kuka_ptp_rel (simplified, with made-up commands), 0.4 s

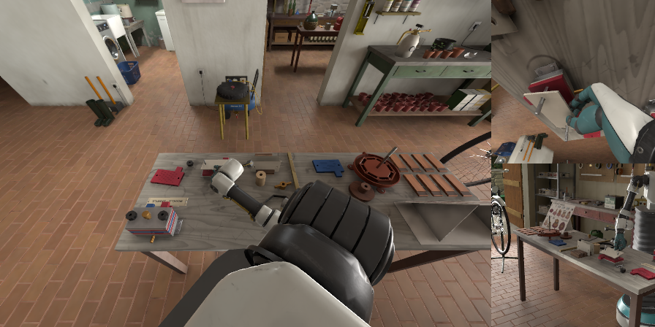R joints -2 18 103 11 -62 -153, 489 -376 84, 93 -26 -26, -20 23 -95, 2, tips 14 37 124, 23 54 126, 6 55 125, -10 43 56, -22 42 51. Torso joints 429. Base. Head -50 49. Camera 42 -64 729, 42 -51 -75, -77 -64 0

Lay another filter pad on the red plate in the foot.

PTP_REL {A1 -0.23, A2 -0.16, A3 0.18, A4 -0.19, A5 0.06, A6 0.02}
GRIP(4.6)
SET_thumb({thumb_x -0.1, thumb_y 0.3, thumb_z 0.1})
SET_index({index_x -0.1, index_y 1.2, index_z 0.0})
SET_middle({middle_x 0.1, middle_y 1.2, middle_z 0.0})
